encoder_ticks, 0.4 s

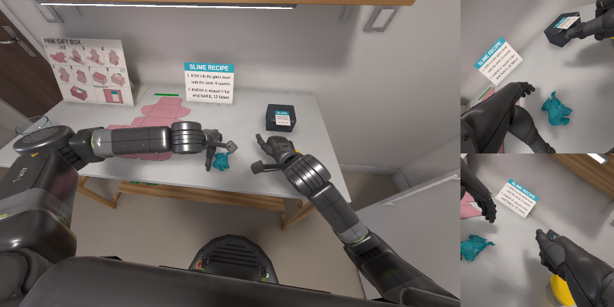R joints 26 24 -39 134 4 -87 46, 434 -75 883, 29 17 -94, 95 10 31, 0, tips 54 100 78, 23 46 56, 5 45 53, -12 42 47, -29 44 50. L joints 75 44 -82 128 39 -85 76, 429 114 869, 0 0 -100, -99 11 0, 96, tips 15 22 118, 21 -115 119, 4 -116 120, -13 -116 116, -28 -112 97. Torso joints 253. Base. Head 7 50. Camera 104 9 1333, 58 8 -81, 12 -99 -1
2349,2327,1599,3577,2089,1060,2574,0,54,100,78,23,46,56,5,45,53,-12,42,47,-29,44,50,2897,2550,1114,3503,2496,1083,2918,96,15,22,118,21,-115,119,4,-116,120,-13,-116,116,-28,-112,97,253,0,0,2048,2128,2616

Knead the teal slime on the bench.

2353,2323,1597,3577,2086,1054,2574,0,54,101,78,23,48,56,5,46,52,-12,43,46,-29,44,49,2860,2451,1062,3447,2409,1028,3031,96,15,22,118,21,-115,118,4,-116,120,-12,-116,116,-28,-112,96,252,0,0,2048,2128,2616
